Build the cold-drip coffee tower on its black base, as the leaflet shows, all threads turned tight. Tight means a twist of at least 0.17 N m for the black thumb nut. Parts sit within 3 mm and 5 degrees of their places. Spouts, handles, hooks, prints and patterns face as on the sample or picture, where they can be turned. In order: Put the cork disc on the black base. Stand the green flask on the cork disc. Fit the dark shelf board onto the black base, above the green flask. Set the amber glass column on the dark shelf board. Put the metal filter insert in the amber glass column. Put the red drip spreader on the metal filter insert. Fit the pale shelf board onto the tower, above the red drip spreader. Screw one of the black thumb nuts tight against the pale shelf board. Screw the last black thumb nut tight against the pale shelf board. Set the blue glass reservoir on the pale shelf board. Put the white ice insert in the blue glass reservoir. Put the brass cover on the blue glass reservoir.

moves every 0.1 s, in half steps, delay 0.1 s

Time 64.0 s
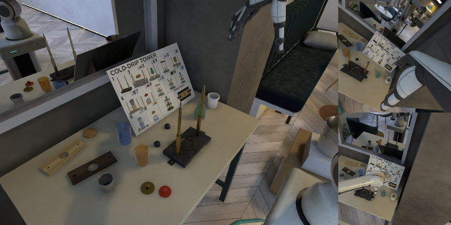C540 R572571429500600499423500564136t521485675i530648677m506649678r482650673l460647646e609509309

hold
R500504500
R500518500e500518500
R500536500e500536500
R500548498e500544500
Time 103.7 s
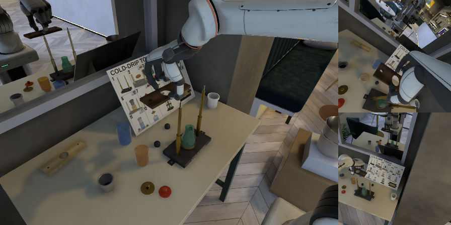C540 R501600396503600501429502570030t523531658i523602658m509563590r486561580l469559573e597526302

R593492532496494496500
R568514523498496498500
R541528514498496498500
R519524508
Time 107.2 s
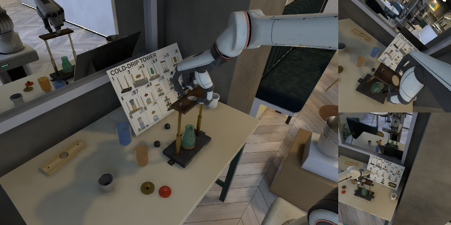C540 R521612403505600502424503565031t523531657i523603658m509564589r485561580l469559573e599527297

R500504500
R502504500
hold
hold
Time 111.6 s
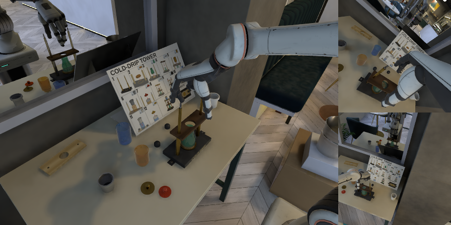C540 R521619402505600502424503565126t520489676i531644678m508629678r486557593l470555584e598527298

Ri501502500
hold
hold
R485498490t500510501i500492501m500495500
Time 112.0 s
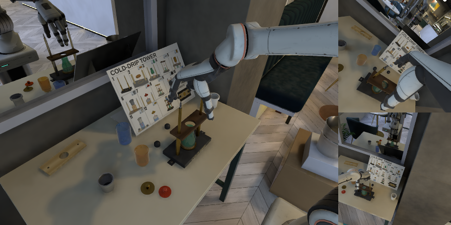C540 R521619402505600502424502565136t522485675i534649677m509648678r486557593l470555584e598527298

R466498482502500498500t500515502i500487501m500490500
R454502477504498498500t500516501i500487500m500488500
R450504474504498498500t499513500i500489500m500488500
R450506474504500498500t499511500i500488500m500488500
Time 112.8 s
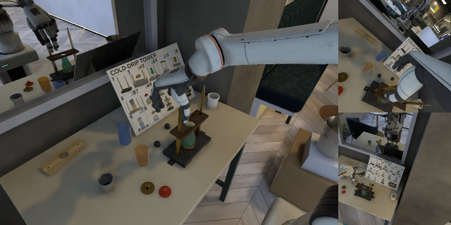C540 R503621394508600506424502565085t521515677i534620678m509623678r486557593l470555584e597526302

R452518477506498499500t500502500i500495500m500495500
R454520477t500502500i500497500m500495500
R454524477504500498500t500498500i500499500m500499500
R454528479504500498500t500504499i500496499m500497499r500501499l500500499
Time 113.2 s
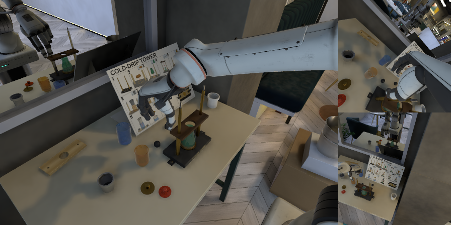C540 R493625389510599509424502565068t521522677i534610678m509612678r486557593l470555584e592527306

R458532481504498498500t500502500i500499500m500498500r500501500l500500501
R464536484t500505500i500498500m500497500l500501500
R467540484504500500500t501512499i499495500m500493499r500501497l500501497
R473546487504500498500t500499500i500501500m500499500r500500501l501500500
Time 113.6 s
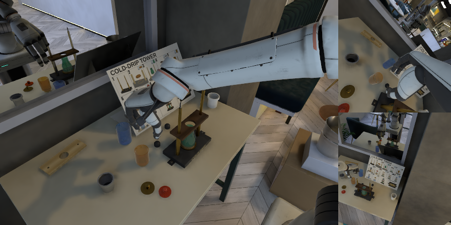C540 R483632385512599512424502565062t521525677i534607678m509609678r486557593l470556585e585527310

R479550488t500496500m500502500
R489548493502500500500l500499502
R494542495504498500500
R500528498
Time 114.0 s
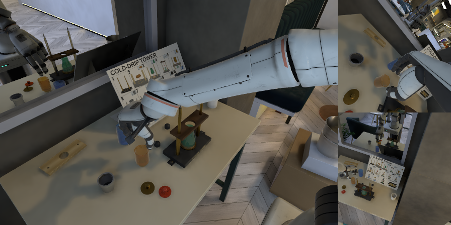C540 R478643383514598514424501565062t521525676i534608678m509608677r486557594l470555585e578529313

R502512500
hold
hold
hold
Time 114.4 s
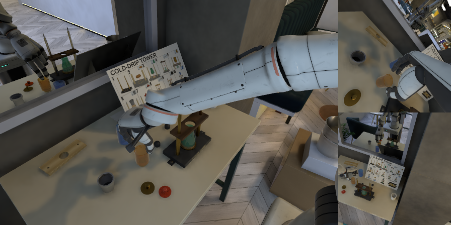C540 R478647383513598516423500564062t522525676i534608678m509608677r486557594l469555585e576529314

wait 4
R502510500
R502526500
R502536500
R502536500
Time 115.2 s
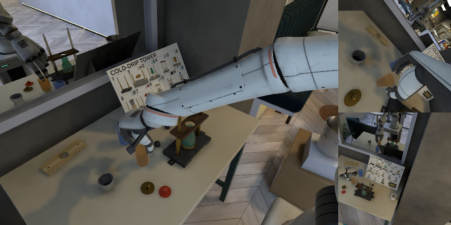C540 R478650383513598516423500564062t521525676i534608678m509608677r486557594l469555585e574530315

R502528498
R502520498t500503500i500498500m500498500
R502510500t500509500i500492500m500492500
R502504500t500511500i500489500m500489500
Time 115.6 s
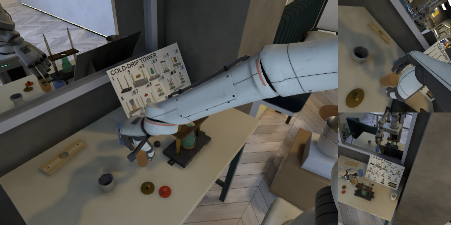C540 R478657383514598516423500564061t522525676i534608678m509608677r486557594l469555585e571531316

Rt500502500i500499500m500500501r500500499l501500499
Rt500505499i500500499m500501499r500500497l501501497
Rt501509498i499498499m500499499r500500496l501501496
Rm500497499r500500496l501501496
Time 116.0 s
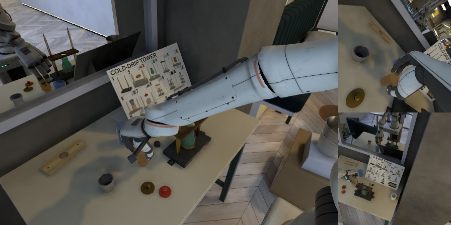C540 R478657383513598516423500564050t521532676i534603678m509603678r486557593l470555584e571531317

R502498500i499495499m500496499r500500496l501501496
Rr500500496l501501497
R502496500t500507499m500496499r500501496l500501497
R502482500i500495500r500501496l500501497
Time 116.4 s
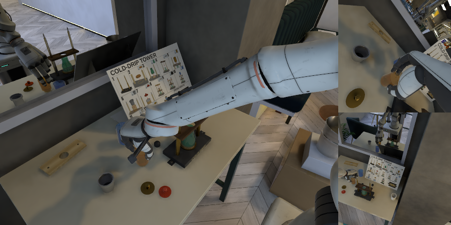C540 R478658383513598516423500564047t522534676i533602677m509602677r486557587l470557578e571531317

R502464502
R503440508t500508499r499501496l500501497
R508424519
R514416538
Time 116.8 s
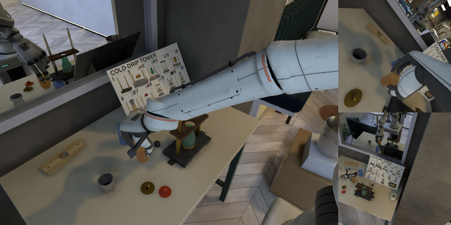C540 R478651384513598516423500564047t521533676i534602678m509602677r486558583l470558575e574530315

R520416555i499495499m500495499r500502498l500501498
R529420564500496500500
R537426566500494500500
R547432565500492498500
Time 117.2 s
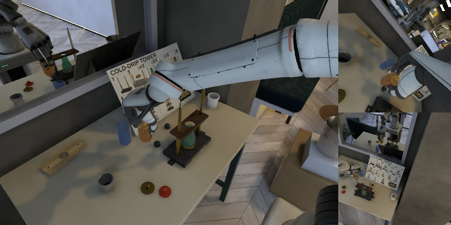C540 R482633394513598516423500563047t521533676i533601678m509602677r486560580l469560572e581528313

R558438561500490498500
R569446552502490500500
R582450541502492500500
R592462520502492500500
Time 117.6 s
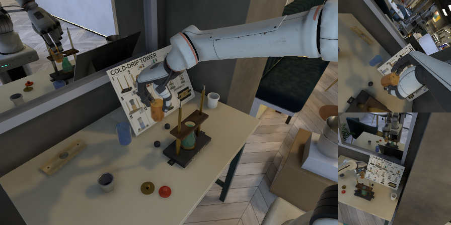C540 R494620408512598516418500558047t521533676i533601678m509602677r486560580l469560572e587527312

R597476500500492498500
R595494480500492498500
R586510469500494498500
R564524469500496498500
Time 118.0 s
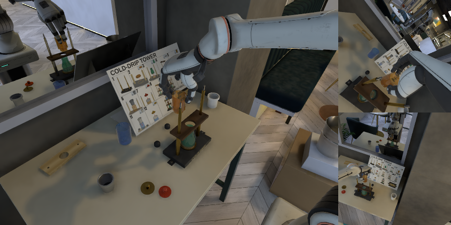C540 R514614409510598518415499552047t521533676i533601678m509602677r486560580l469560572e596526302

R535528478498496498500t501509498m500496499r499501499
R515524488
R504512496
hold
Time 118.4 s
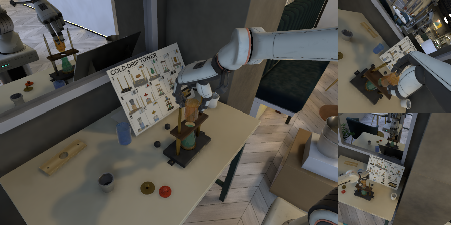C540 R523619404509598518413499550047t521533676i533601678m509602677r485561579l469560572e600527296

hold
hold
R500506500498500500500
R500512502498500502500
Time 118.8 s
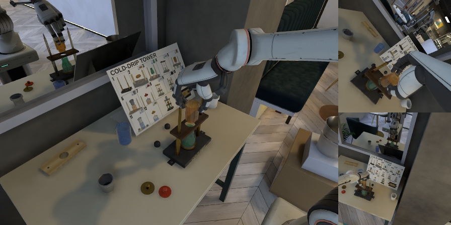C540 R523620404510598518413500550047t521533676i533601678m509602677r485561579l469560572e600527296

R502518502498500502500
R502520500
R500520500
R500518500
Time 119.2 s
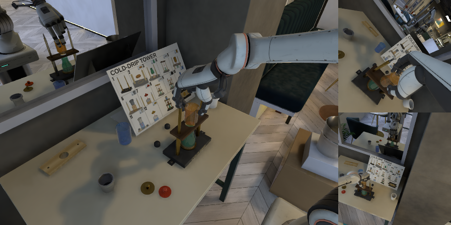C540 R523624404509598516413500550047t521533676i533601678m509602677r485561579l469560572e599527298

R500514498
R500510498
hold
hold
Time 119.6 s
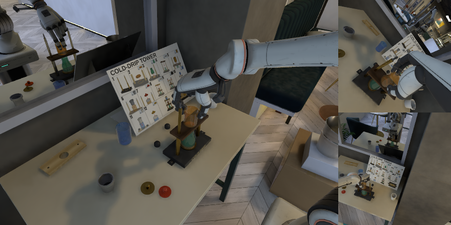C540 R523627404509598516413500550047t521533676i533601678m509602677r485561579l469560572e598527299

hold
R502498500500498500500t500505500i500498500m500498500
R502498500500496500500t499500500i500499500m500499500
Rt500499500i500501500m500501500
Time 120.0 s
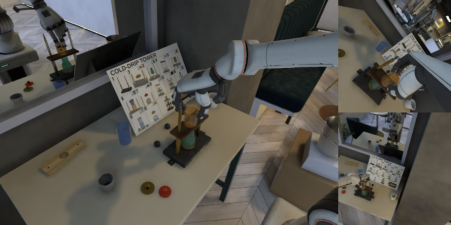C540 R523627404509598516413500549047t521533676i533601678m509602678r485561579l469560572e598527299

Rt500499500i500502500m500502500
R500496500t500498500i500503500m500503500
R500490500t500497500i500503500m500503500
R502476498t500496500i500503500
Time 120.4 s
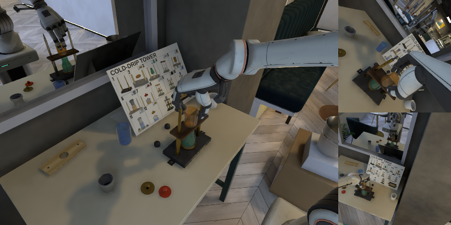C540 R523627404509598516413500548052t521531677i534604678m509604678r485561579l469560572e598527299

R500458498i500501500r500499502l500499502
R495436489t500495500i500503500m500503500r500497509l501497508
R488426479i500503500m500503500r501498507l500498505
R467444454r500499504l501498507
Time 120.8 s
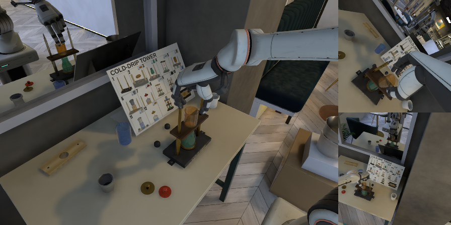C540 R522618403509598516412500548059t521526677i534607678m509607678r486559583l469558575e600527296

R443472435m500501500r500498505l501499506
R429504430
R423520433r500499504
R420534437r500500503l501500501
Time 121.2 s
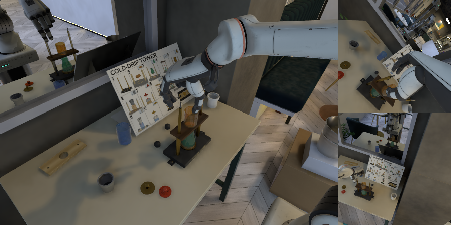C540 R512611391509598517413500549064t521524676i534609678m509609678r486556591l469556583e604527293

R420538443500500502500r500501502
R419544445
R419546447500500500500
R419548451
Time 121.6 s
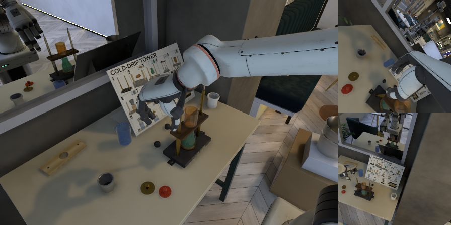C540 R494619378510598517413501549064t521524676i534609678m509609678r486557593l470556584e601527299

R419552453502500502500
R422554455
R422556457500500502500
R424556462
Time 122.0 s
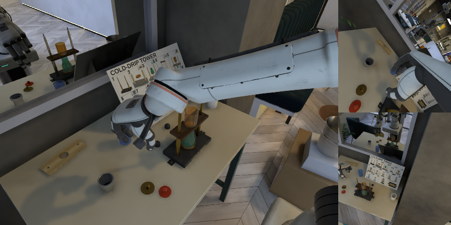C540 R476631368511598518413501550064t521524676i534609678m509609678r486557593l470556584e588527306

R422558463500500502500
R427558466502500502500
R435556471
R450548478500500502500
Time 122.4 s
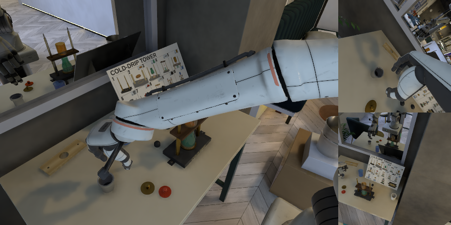C540 R459643360512597519413501550064t521524676i534609678m509609678r486557593l470556584e570530310

R467538486
R485522494
R496508500
R502500502
